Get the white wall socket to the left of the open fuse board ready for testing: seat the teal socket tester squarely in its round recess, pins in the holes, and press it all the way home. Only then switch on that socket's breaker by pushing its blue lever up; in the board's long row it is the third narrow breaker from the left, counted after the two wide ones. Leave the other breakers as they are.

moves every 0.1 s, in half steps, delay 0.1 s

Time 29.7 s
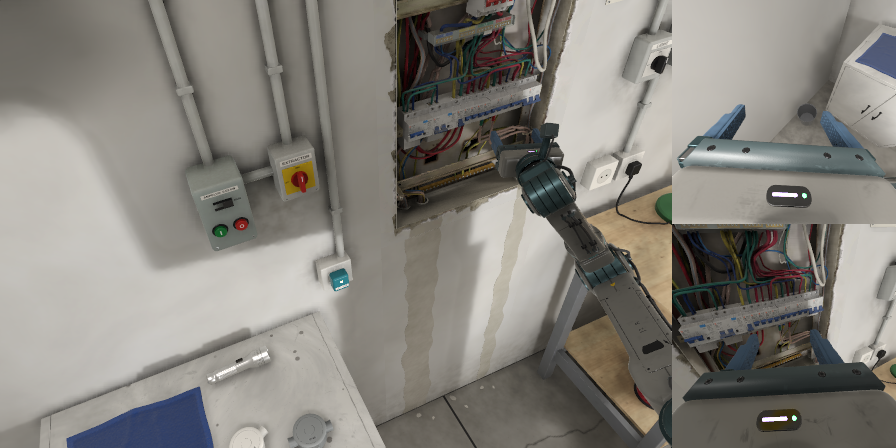C543 R582644465502509600600501498074e632711426 L431646151426564519543525587110e552650125

hold
hold
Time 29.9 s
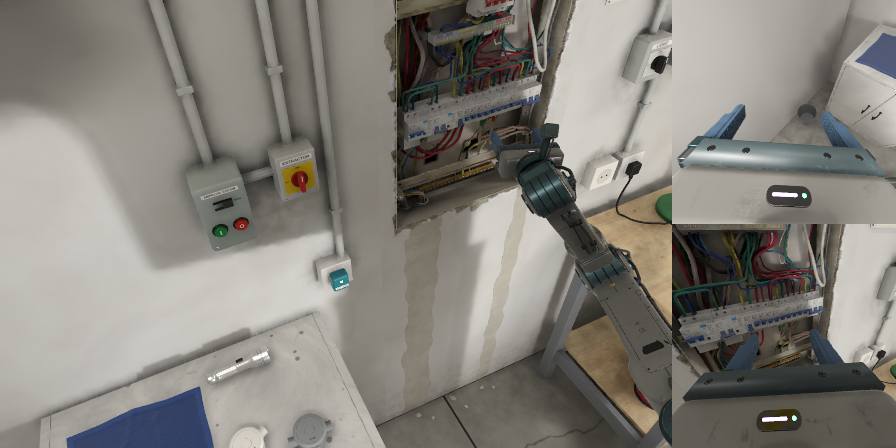C543 R582643465502509600600501498074e632711426 L431646151426564519543525587110e552650125

hold
hold
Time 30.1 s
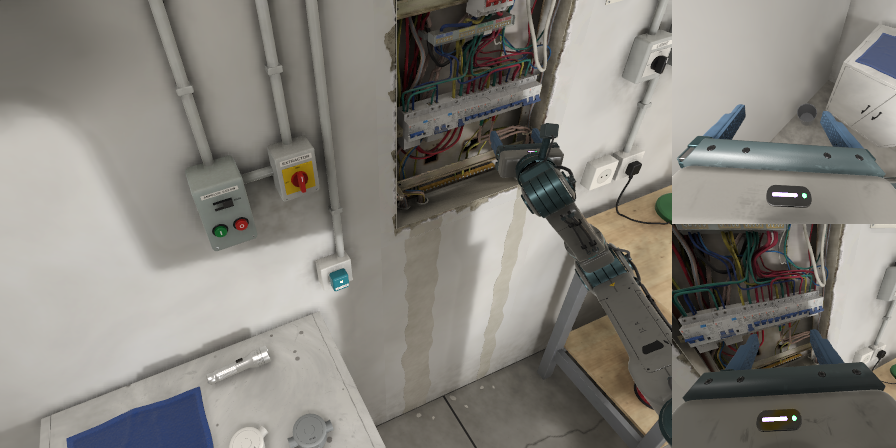C543 R582643465502509600600501498074e632711426 L431646151426564519543525587110e552650125

hold
hold
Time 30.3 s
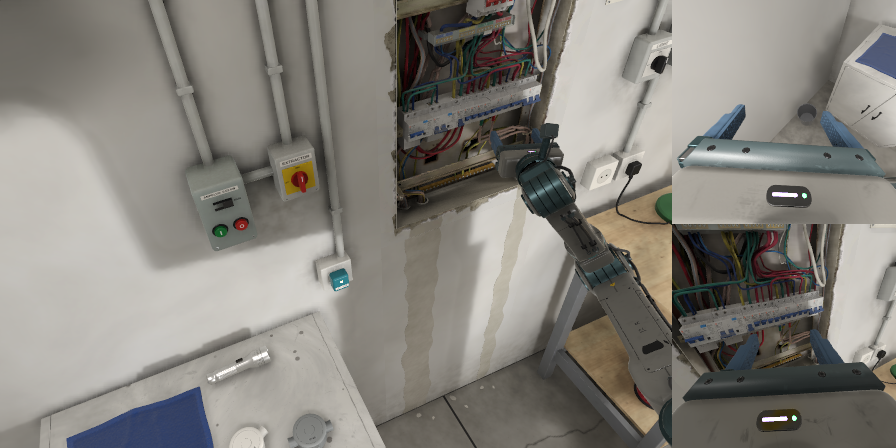C543 R582643465502509600600501498074e632711426 L431646151426564519543525587110e552650125

hold
hold
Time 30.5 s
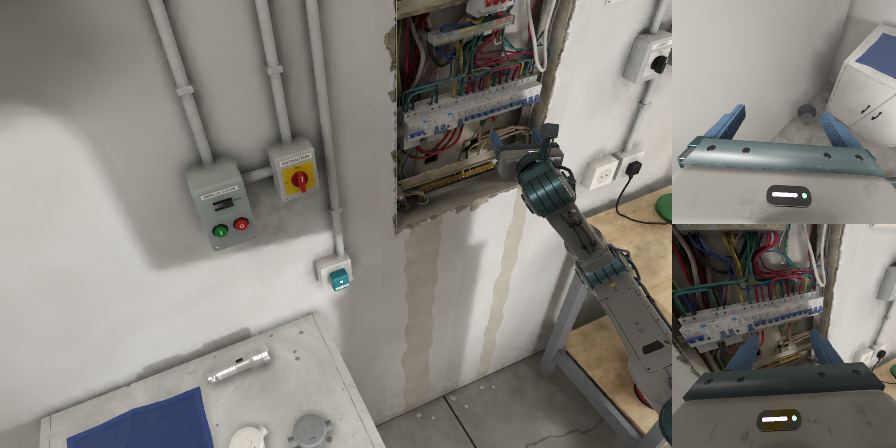C543 R582643465502509600600501498074e632711426 L431646151426564519543525587110e552650125

done
